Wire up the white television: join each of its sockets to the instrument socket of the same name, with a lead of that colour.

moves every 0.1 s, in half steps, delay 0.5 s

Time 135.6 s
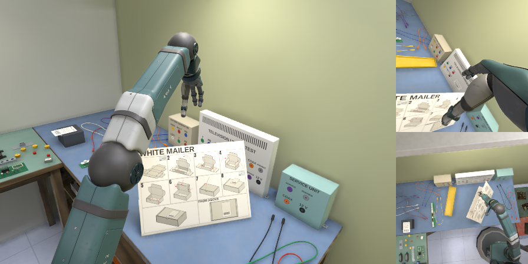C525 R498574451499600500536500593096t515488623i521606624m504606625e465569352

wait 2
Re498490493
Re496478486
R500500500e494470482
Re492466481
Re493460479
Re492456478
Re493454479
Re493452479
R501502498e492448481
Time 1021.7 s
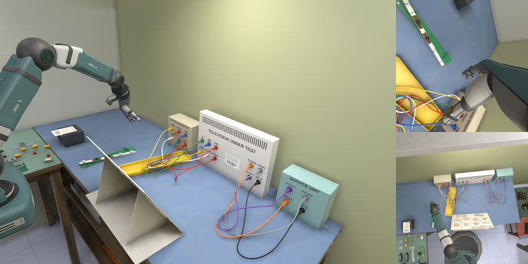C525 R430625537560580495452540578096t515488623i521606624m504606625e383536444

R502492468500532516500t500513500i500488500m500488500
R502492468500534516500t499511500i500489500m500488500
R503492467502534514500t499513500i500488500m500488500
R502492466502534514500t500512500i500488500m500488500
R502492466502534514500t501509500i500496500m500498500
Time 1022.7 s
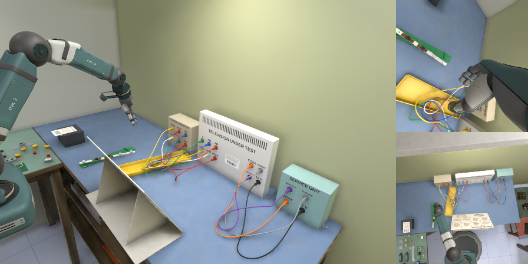C525 R429622524534591475485531594051t515514624i521579625m504580625e383530437

R503492467500534513500
R503492467500536513500
R502492468501536511500
R502492468501536511500i500501500
R502492466501534511500
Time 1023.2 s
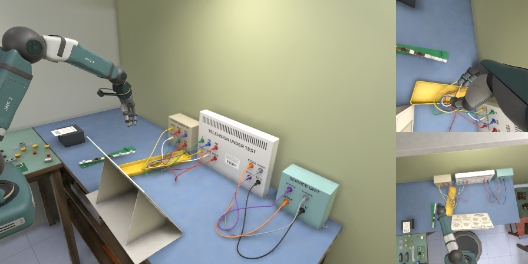C525 R429620515513594469513530595041t516520624i521574625m504577625e382527432

R503492467501534511500
R502492468501536511500
R502488468501536511500
R500486467500536510500
R502486466500536510500
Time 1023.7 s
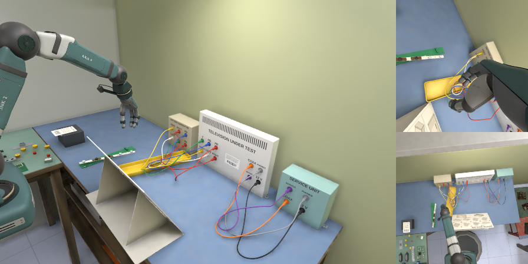C525 R429618506491595469540532586047t515516624i521578625m504578625e381524426

R502486468500536510500
R502486468500536510500
R502486468501536508500
R500486467501536508500
R500486467500536510500
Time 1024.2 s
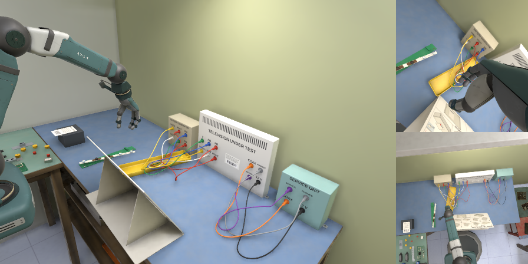C525 R428615497472593477564536568047t515516624i521578625m504578625e380521420

R502488468500536510500
R502490468501534508500
R502490468501534508500
R500488467501536508500
R500488467499536507500
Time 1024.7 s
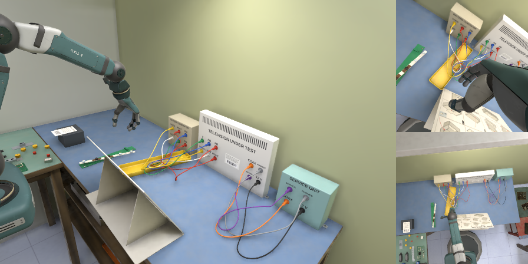C525 R427611489458590490580542543047t515516624i521578625m504578625e377518414

R500488467499536507500
R502490468499536507500
R502490468499536507500
R502488468499536507500
R500488467499536507500
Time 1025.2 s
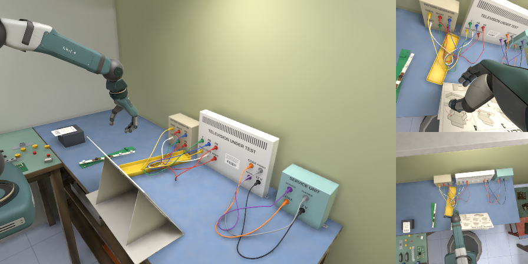C525 R427607481451587507586548514047t515516624i521578625m504578625e374516408

R499488469499538507500
R501488470499538507500
R500490467499536507500
R500492467498536506500
R499492469498536506500
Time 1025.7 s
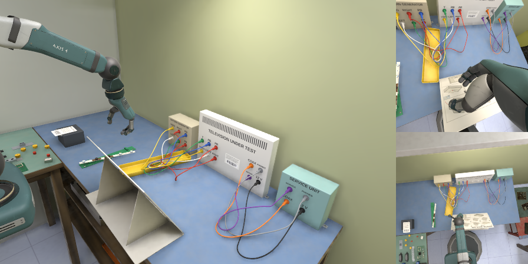C525 R427604473450583524583554485047t515516624i521578625m504578625e370515402

R501492470498536506500
R501492470498536506500
R501492470499536504500
R499494469499536504500
R499492469498536506500
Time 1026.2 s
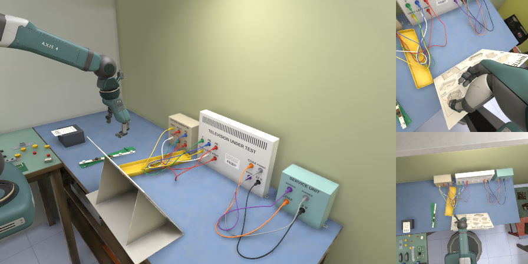C525 R427601465457581541569558457047t515516624i521578625m504578625e365514397

R501494470498536506500
R501496470498538506500
R501494470496538505500
R501494470496536505500
R500496472498536503500
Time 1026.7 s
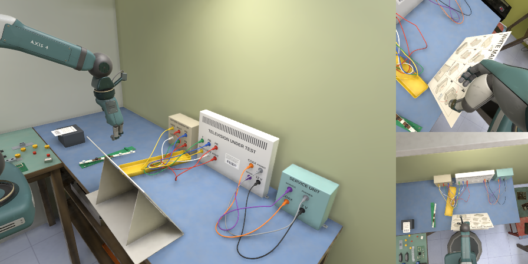C525 R428599458470579553547560436047t515516624i521578625m504578625e361514393

R500498472498536503500
R501502470496536505500
R501504470496536505500
R500504472496536505500
R500506472498538503500
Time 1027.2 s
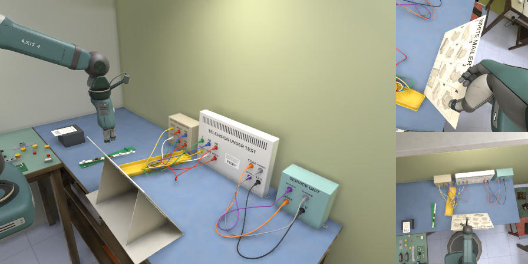C525 R428598450487580559518560422047t515516624i521578625m504578625e357514390

R500508472498538503500
R501506473495536503500
R501508473495536503500
R500510472495536503500
R500512472495538503500
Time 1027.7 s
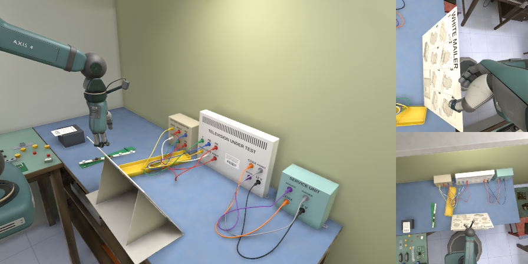C525 R429599441505581558488558419047t515516624i521578625m504578625e355514389

R501512473495538503500
R501512473496536502500
R500512474496536502500
R499512476495532503500
R500510480496528502500
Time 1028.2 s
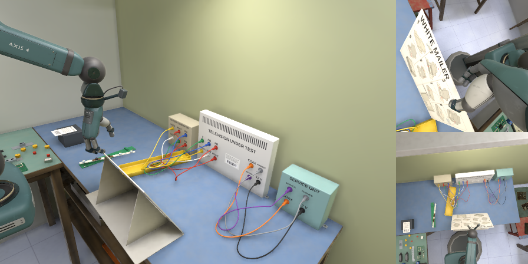C525 R430602433521584550459554427047t515516624i521578625m504578625e354514389

R500506490497516500500
hold
hold
hold
R505510504
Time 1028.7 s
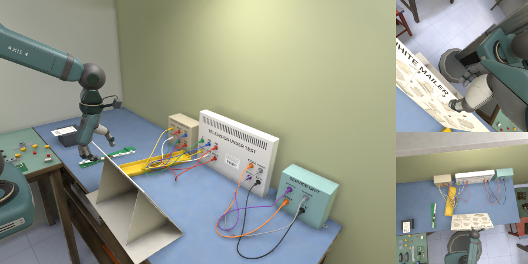C525 R431605426534586537436550441047t515516624i521578625m504578625e354514389

R510522510
R513530513
R514532514
R514532514
R514532514
R514530511
